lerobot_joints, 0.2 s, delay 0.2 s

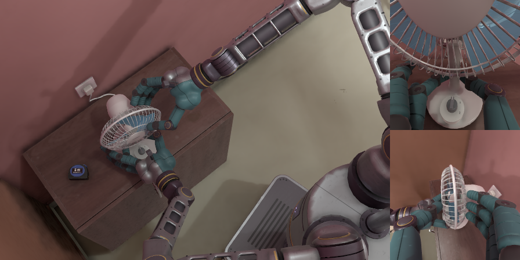R joints 34 62 46 108 57 -7 -50, 792 95 301, 45 69 -57, 86 -51 6, 69, tips 0 -51 232, 37 45 234, 0 46 234, -37 46 234. L joints 45 82 25 101 -43 -54 49, 845 153 85, 92 -30 -25, -31 -95 0, 23, tips 0 26 231, 37 -125 232, 0 -25 234, -37 -126 231. Torso joints 259. Camera 259 475 1840, 22 -26 -94, -80 -60 -2
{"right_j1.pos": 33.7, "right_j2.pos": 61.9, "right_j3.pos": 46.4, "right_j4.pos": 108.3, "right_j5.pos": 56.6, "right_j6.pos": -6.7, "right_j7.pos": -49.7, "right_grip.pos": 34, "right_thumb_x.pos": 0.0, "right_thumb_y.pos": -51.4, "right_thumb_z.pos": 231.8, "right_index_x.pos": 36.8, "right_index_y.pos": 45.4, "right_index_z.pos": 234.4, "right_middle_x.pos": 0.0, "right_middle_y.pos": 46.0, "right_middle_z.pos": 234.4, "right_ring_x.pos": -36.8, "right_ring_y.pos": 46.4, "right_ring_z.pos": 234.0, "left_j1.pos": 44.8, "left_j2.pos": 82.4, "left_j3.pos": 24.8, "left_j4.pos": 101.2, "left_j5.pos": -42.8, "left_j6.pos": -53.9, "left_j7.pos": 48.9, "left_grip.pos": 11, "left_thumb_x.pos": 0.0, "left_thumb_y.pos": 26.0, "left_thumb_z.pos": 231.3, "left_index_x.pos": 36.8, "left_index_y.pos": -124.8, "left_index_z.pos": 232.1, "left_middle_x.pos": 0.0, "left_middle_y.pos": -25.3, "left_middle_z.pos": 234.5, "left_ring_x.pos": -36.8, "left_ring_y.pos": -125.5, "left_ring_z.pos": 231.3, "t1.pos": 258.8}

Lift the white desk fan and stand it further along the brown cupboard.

{"right_j1.pos": 33.9, "right_j2.pos": 62.1, "right_j3.pos": 46.7, "right_j4.pos": 108.4, "right_j5.pos": 56.3, "right_j6.pos": -7.1, "right_j7.pos": -49.7, "right_grip.pos": 36, "right_thumb_x.pos": 0.0, "right_thumb_y.pos": -53.7, "right_thumb_z.pos": 232.1, "right_index_x.pos": 36.9, "right_index_y.pos": 48.1, "right_index_z.pos": 234.4, "right_middle_x.pos": 0.0, "right_middle_y.pos": 48.6, "right_middle_z.pos": 234.3, "right_ring_x.pos": -36.9, "right_ring_y.pos": 49.2, "right_ring_z.pos": 234.1, "left_j1.pos": 44.9, "left_j2.pos": 82.5, "left_j3.pos": 24.8, "left_j4.pos": 101.0, "left_j5.pos": -43.0, "left_j6.pos": -53.9, "left_j7.pos": 49.0, "left_grip.pos": 13, "left_thumb_x.pos": 0.0, "left_thumb_y.pos": 28.3, "left_thumb_z.pos": 231.7, "left_index_x.pos": 36.9, "left_index_y.pos": -124.4, "left_index_z.pos": 232.3, "left_middle_x.pos": 0.0, "left_middle_y.pos": -27.1, "left_middle_z.pos": 235.0, "left_ring_x.pos": -36.9, "left_ring_y.pos": -125.3, "left_ring_z.pos": 231.6, "t1.pos": 259.0}
